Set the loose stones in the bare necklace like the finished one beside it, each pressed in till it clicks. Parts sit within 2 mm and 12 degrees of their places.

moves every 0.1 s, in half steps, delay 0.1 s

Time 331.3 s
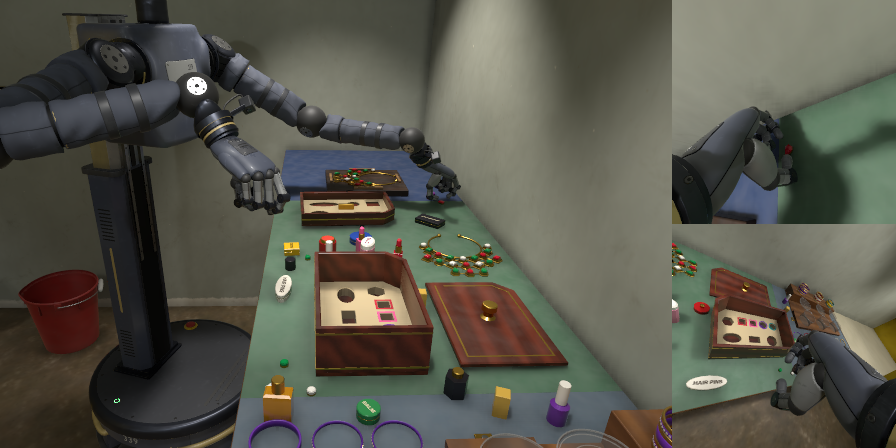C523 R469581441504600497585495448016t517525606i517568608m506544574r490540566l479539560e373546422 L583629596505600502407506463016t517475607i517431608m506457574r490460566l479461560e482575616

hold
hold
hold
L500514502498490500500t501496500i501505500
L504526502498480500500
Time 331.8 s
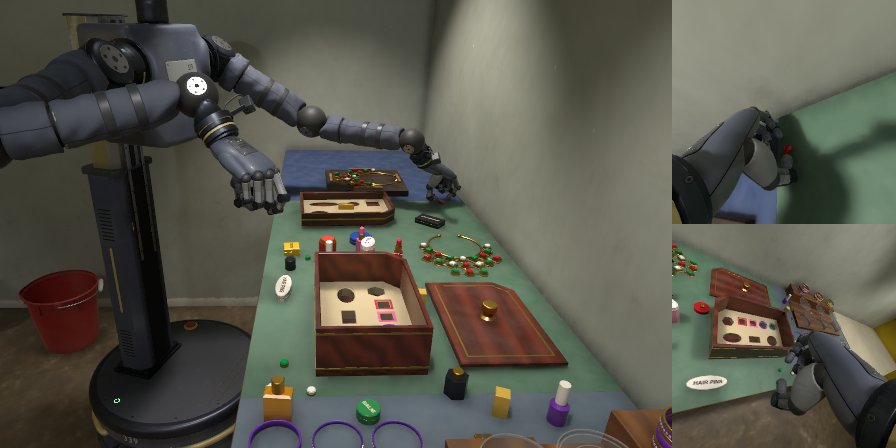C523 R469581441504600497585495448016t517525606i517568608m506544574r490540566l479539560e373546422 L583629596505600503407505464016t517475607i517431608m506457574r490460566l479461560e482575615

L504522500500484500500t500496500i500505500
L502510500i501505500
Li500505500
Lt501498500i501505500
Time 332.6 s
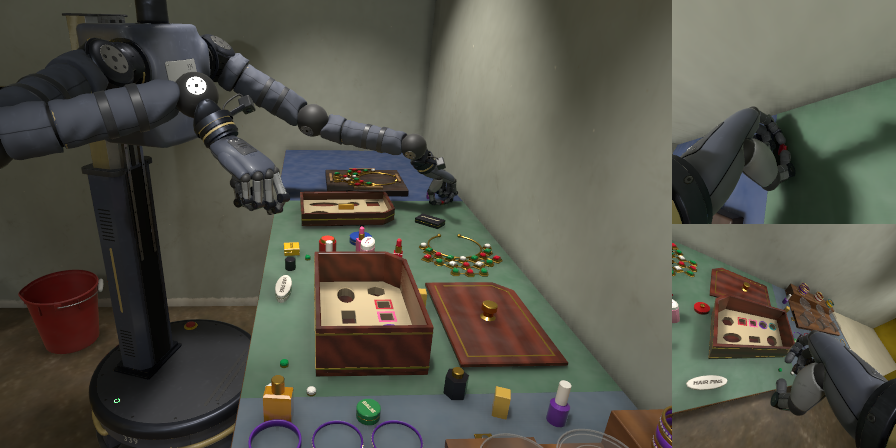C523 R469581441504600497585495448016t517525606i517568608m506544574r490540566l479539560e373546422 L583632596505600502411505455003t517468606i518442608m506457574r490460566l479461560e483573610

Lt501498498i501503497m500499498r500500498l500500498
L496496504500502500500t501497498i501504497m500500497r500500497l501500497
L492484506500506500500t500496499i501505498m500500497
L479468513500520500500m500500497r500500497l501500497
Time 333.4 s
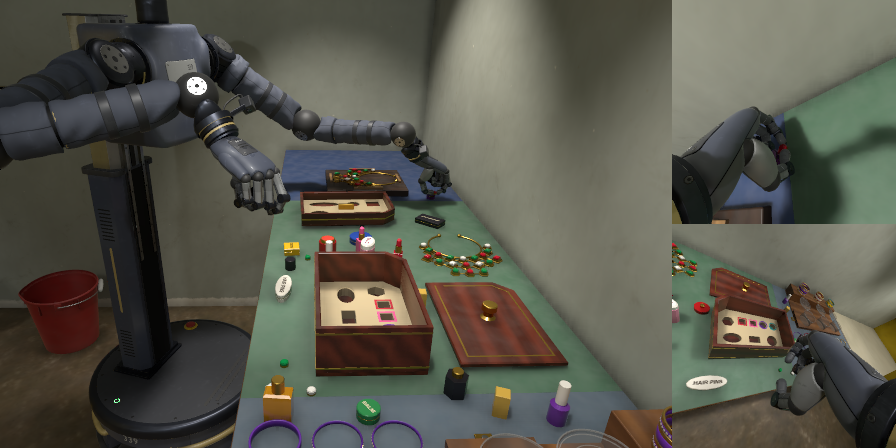C523 R469581441504600497585495448016t517525606i517568608m506544574r490540566l479539560e373546422 L576625600506600501403506477002t517466606i519443608m506457569r491460561l479461555e476580629

L424476534498570502500m500500497r500499497l500499498
L426478534498570500500m500500497l500499498
L426482536498568500500
L428486538498568502500m500499498r499499499l500499499
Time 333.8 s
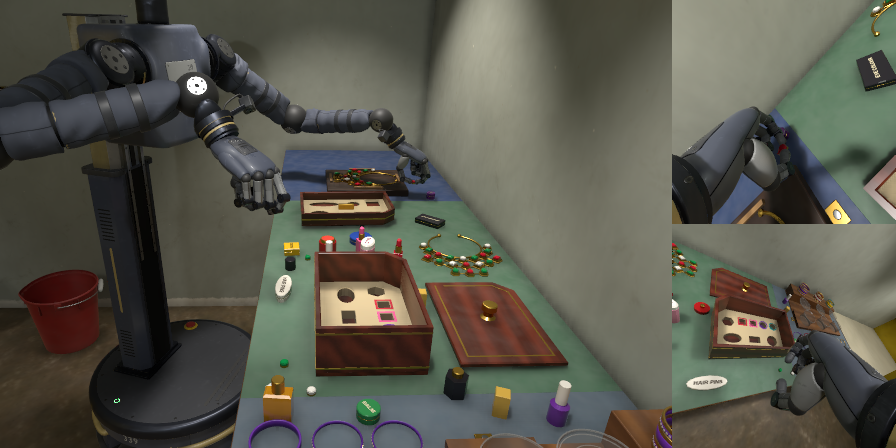C523 R469581441504600497585495448016t517525606i517568608m506544574r490540566l479539560e373546422 L560619607505600499404506526002t517466606i519443608m506457565r490459558l479460553e464579653

L428488538498568502500
L428490536500568500500
L428492536500568500500t501497498m500499500r500499499l500499499
L428492536498568502500
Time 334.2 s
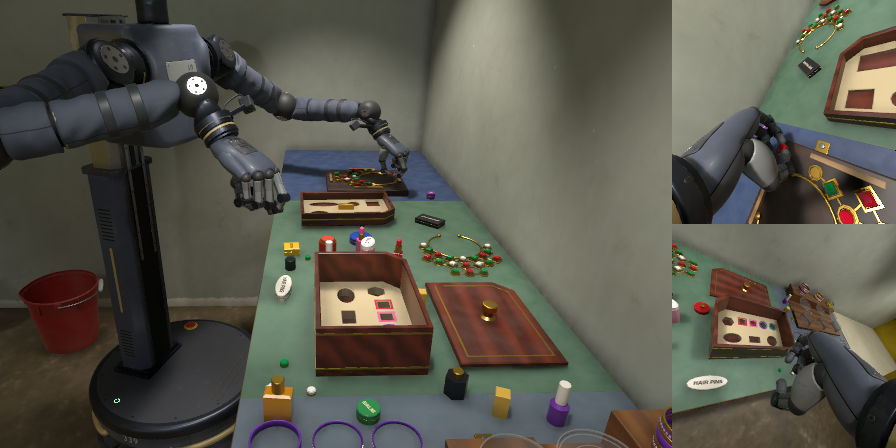C523 R469581441504600497585495448016t517525606i517568608m506544574r490540566l479539560e373546422 L545617614504600497427505569002t517466606i519443608m506456563r490458557l478459552e455572668

L428494536498568502500
L428498536498568502500
L428500536500568502500
L428502536500568500500
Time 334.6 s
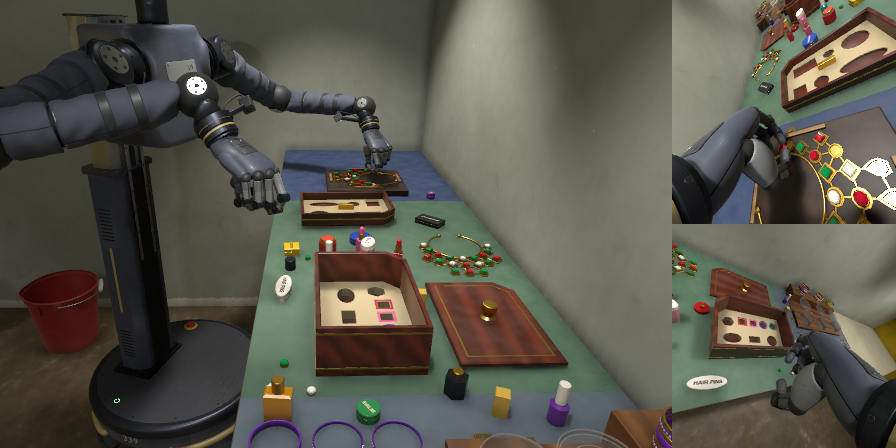C523 R469581441504600497585495448016t517525606i517568608m506544574r490540566l479539560e373546422 L529616622502600495468505595002t518466606i519443608m506455563r490458556l478458551e450567675

L428504536500568500500
L428508536500568502500
L430512536500568502500
L438518530500560502500
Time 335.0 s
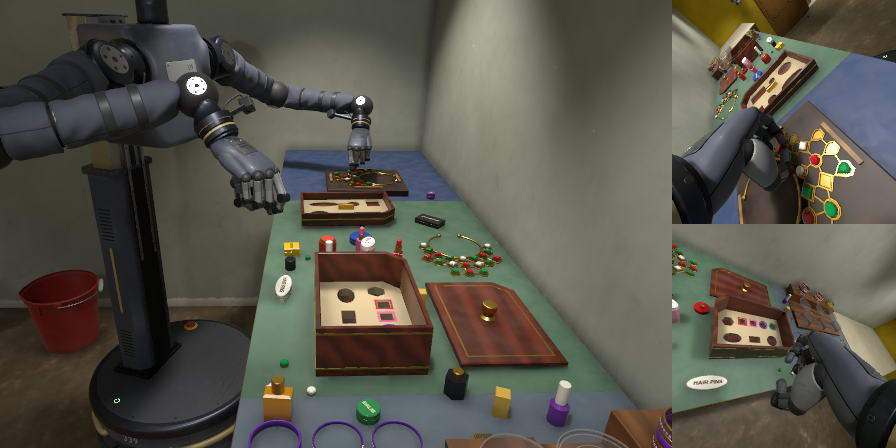C523 R469581441504600497585495448016t517525606i517568608m506544574r490540566l479539560e373546422 L514617629500600495517505598002t518466606i519443608m506455563r490458556l478458551e448564678

L448522525500548502500
L465526518500532502500t500498499r500499500
L479526511500520502500t499498499i500504498
L492522504t499499499i500503498m500501502r500500502l501501502
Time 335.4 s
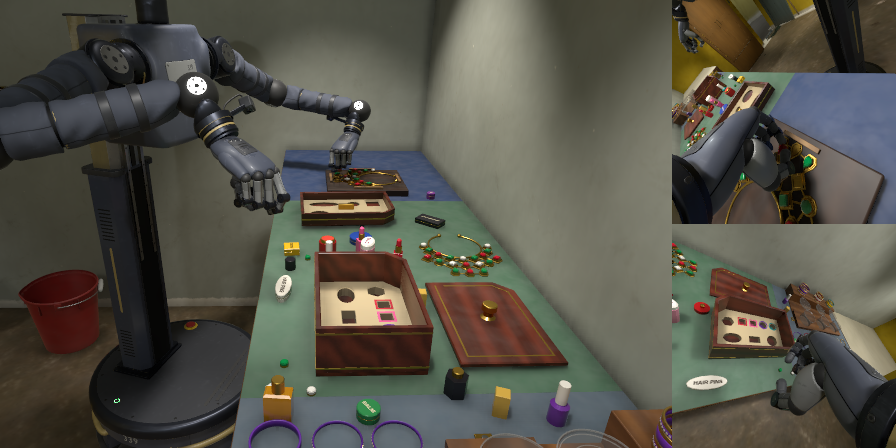C523 R469581441504600497585495448016t517525606i517568608m506544574r490540566l479539560e373546422 L503621634497600496550505586002t518466606i519443608m506455563r490457556l478458551e446563679

L498516502m500501503r500501503
L500510500m500501504r500501503l501501503
L500508500i501503499r500501502
L500504500
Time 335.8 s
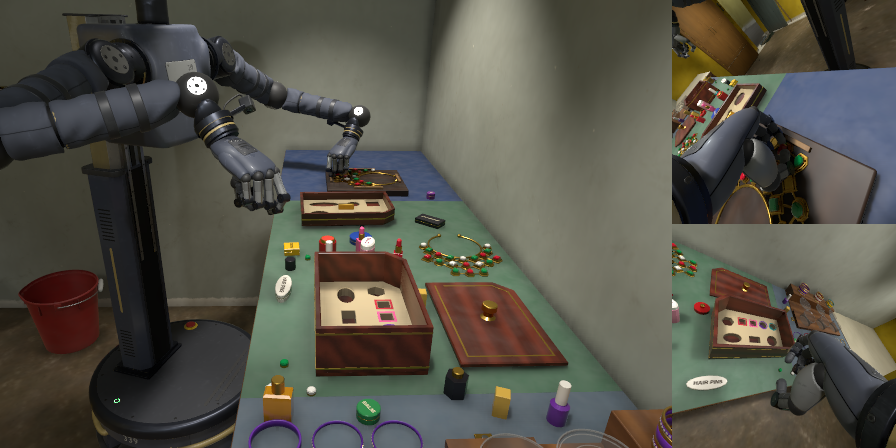C523 R469581441504600497585495448016t517525606i517568608m506544574r490540566l479539560e373546422 L501625635497600496554506584002t517466606i518443608m506456566r490458559l479459553e447565678

hold
hold
L496500502500502498500t500498499i500504498
L494500504i500505498m500500499r500499499l500500499
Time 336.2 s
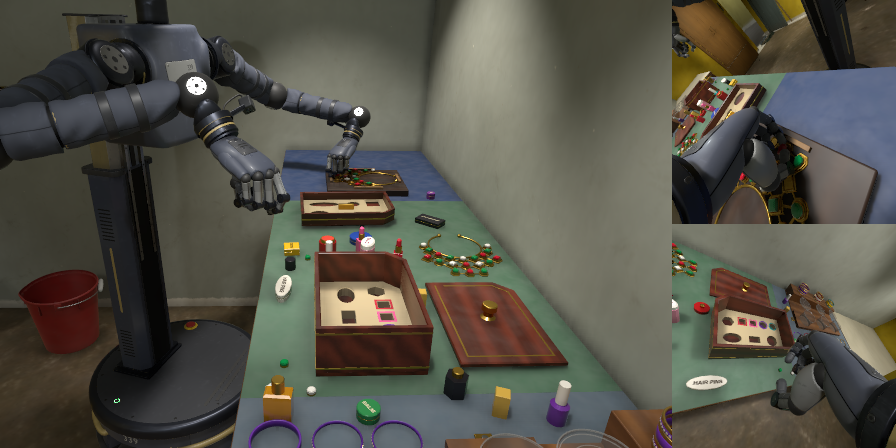C523 R469581441504600497585495448016t517525606i517568608m506544574r490540566l479539560e373546422 L502625635497600496553506584002t517466606i519443608m506456567r490459560l479459554e447565678

Lm500499498r500499498l500500498
L498504502
Lm500499498r500500498
Lt501497498l500499499
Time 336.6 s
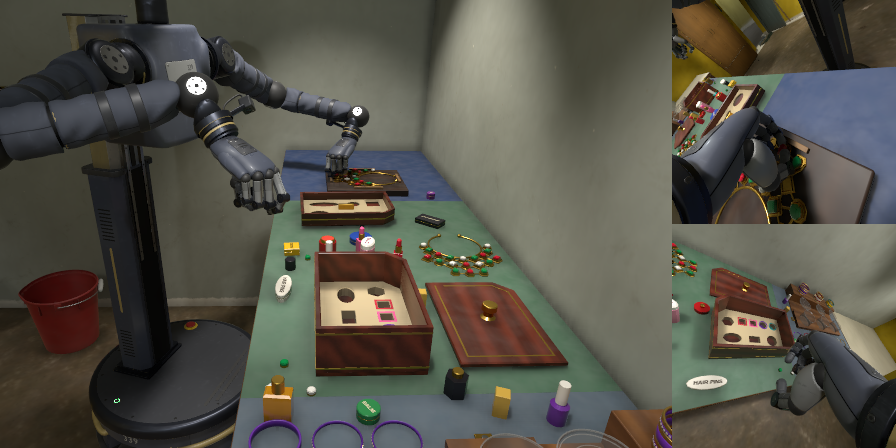C523 R469581441504600497585495448016t517525606i517568608m506544574r490540566l479539560e373546422 L501625635497600496554505584002t517466606i518443608m506455565r490458558l478459553e446565678

Li501505498m500500498r500499499
hold
Lt500498499i501504499
Lt500499500i500501500m500500501r500501500
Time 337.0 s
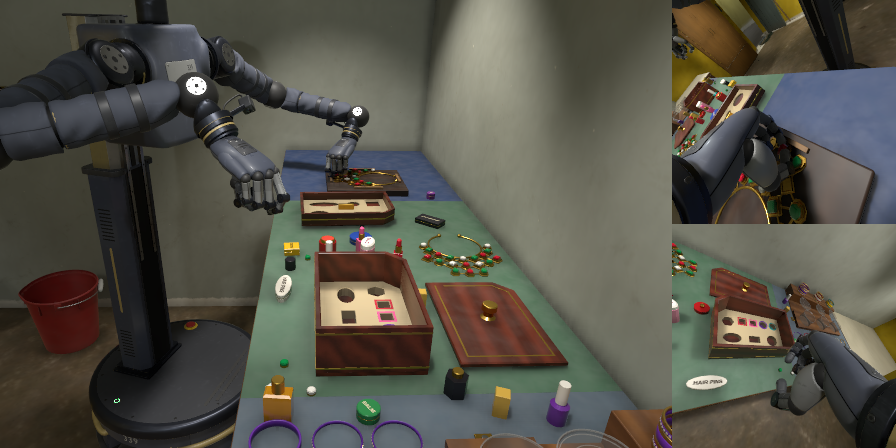C523 R469581441504600497585495448016t517525606i517568608m506544574r490540566l479539560e373546422 L501625635497600496554505584002t518466606i519443608m506455563r490457557l478458552e446565678

L500502500t500501500i500499500
L500500500t500503501i500498500
L500498500t500504500i500496500
L504490498t500504499i499495500
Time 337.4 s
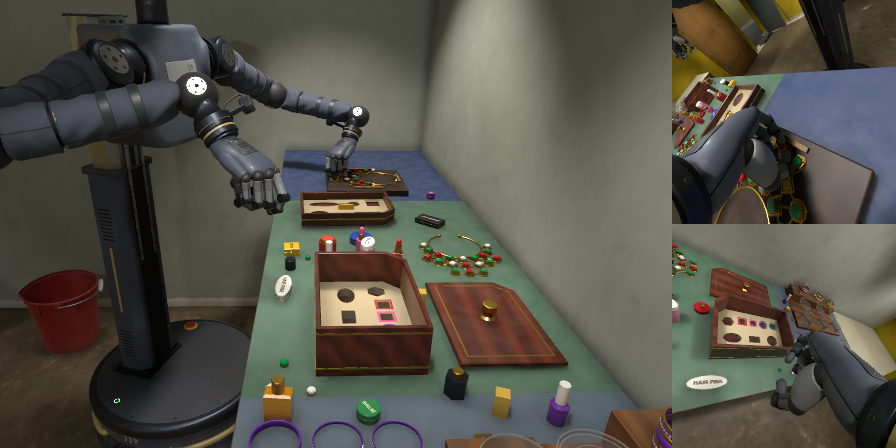C523 R469581441504600497585495448016t517525606i517568608m506544574r490540566l479539560e373546422 L501625635497600496554505584004t518467606i519442608m506455564r490458557l478458552e446565678

L508484496t500504500i499494500m500501504r500502503l500500502
L508488496t500501500i499496500m500501507r500502506l501502505
Lm500501507l500501503
Lt500499500m500500505r500500504l501503504
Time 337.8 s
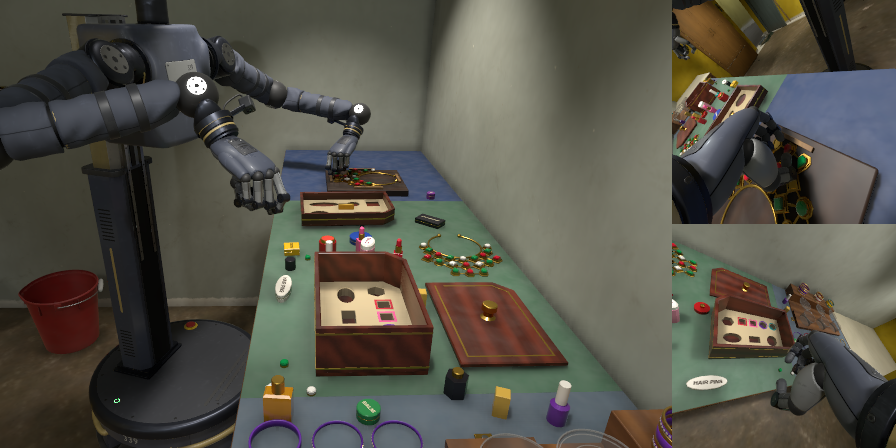C523 R469581441504600497585495448016t517525606i517568608m506544574r490540566l479539560e373546422 L502623635497600496554505584011t518472606i518435608m506456568r490460560l478459554e447564678

Lr500499503l501502503
Lt500496500i501504500m500500502r500500503l501501504
Lt500495500i501505500
L498498498i501505500
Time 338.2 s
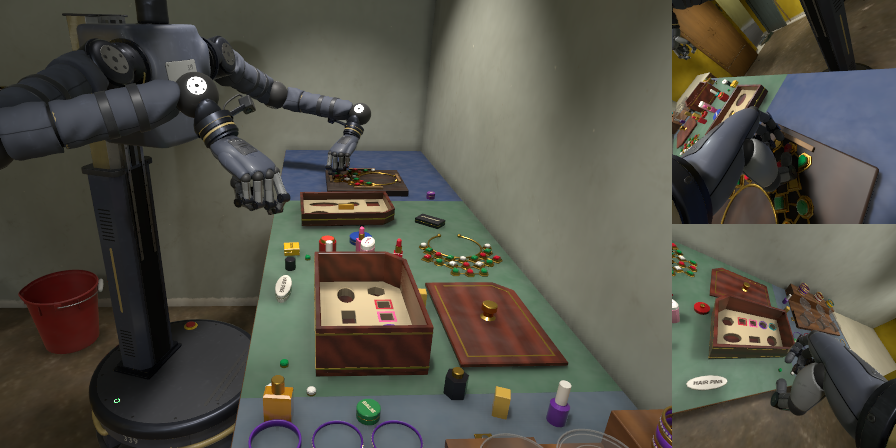C523 R469581441504600497585495448016t517525606i517568608m506544574r490540566l479539560e373546422 L502623635497600496554505584010t518471606i518436608m506456573r490460565l479462558e447565678

Li500505500m500500501
Lt500499500i500505500
Lt500498500i501505500
L500502502t500497500i501505500
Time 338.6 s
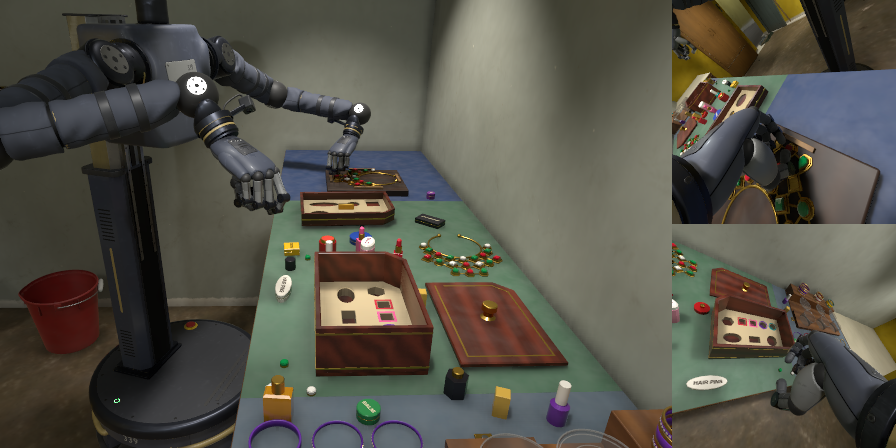C523 R469581441504600497585495448016t517525606i517568608m506544574r490540566l479539560e373546422 L502623634497600496554505584002t518466606i518442608m506457574r490460566l479461560e447564678

Lt500497500i501505500
L500502500t500497500
L500506500t500497500
L500512500t500496500
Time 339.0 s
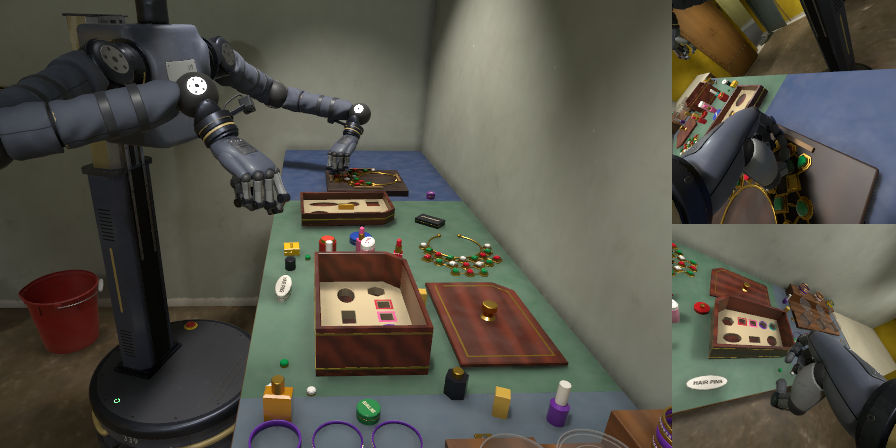C523 R469581441504600497585495448016t517525606i517568608m506544574r490540566l479539560e373546422 L502623635497600496554505584000t518463607i520448608m506457574r490460566l479461560e447565678

L500514500t500496500
L500518500t500496500
L500522500t500500499i500501500
L500524500t501496497i501506497m500500498r500500498l500499498
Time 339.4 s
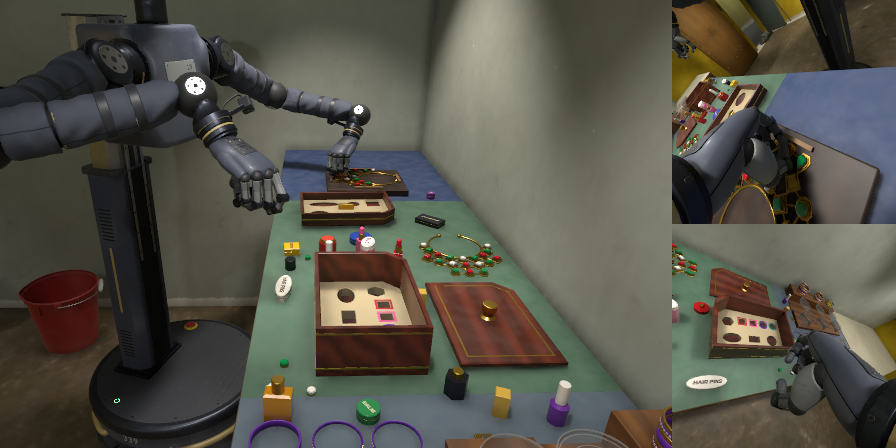C523 R469581441505600497585495448016t517525606i517568608m506544574r490540566l479539560e373546422 L502624635498600496554505584000t518459606i520448607m506457574r490460566l479461560e447565678

L500524500t501492495i501509495m500500497r500500497l500500497
Lt501490496i501510496m500500497
Lm500500497r500500497l501500497
Lm500500497r500500497
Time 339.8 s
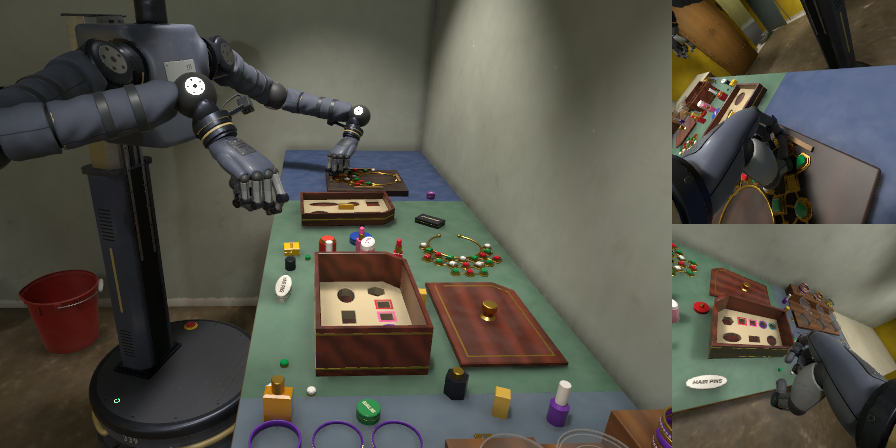C523 R469581441505600497585495448016t517525606i517568608m506544574r490540566l479539560e373546422 L502625634498600496554505584000t518460604i520449605m506456572r491460563l479461557e447566677

L504504502m500500497l501499498
Lm500500497r500500497l500500498
Li502509495m500500497l500500498
L500506500m500500497r499499497l500500498
